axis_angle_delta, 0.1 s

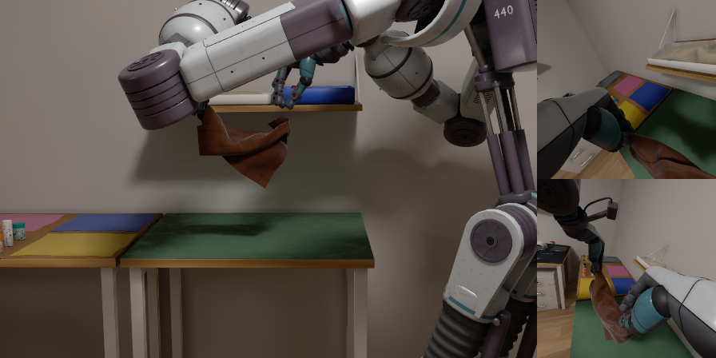R 522 1 1123, 14 36 -92, 98 9 19, 9, tips 21 44 153, 30 71 156, 6 76 155. L 656 172 1112, 5 -14 -99, -95 -31 0, 0, tips 21 -49 154, 30 -63 155, 6 -59 154. Base. Camera -784 1398 1202, 69 -71 -14, -72 -70 -1

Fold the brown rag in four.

right position: 0.0 -0.2 0.2; gripper: 3.6; thumb: 0.1 -1.4 0.0; index: 0.0 1.5 -0.1; middle: 0.0 1.1 0.0
left position: 0.0 0.0 0.0; rotation: 0.26 0.90 0.35 0.1; thumb: 0.2 -2.1 -0.7; index: -0.1 1.5 -0.6; middle: 0.0 0.4 -0.1
base: 0.0 0.0 0.0
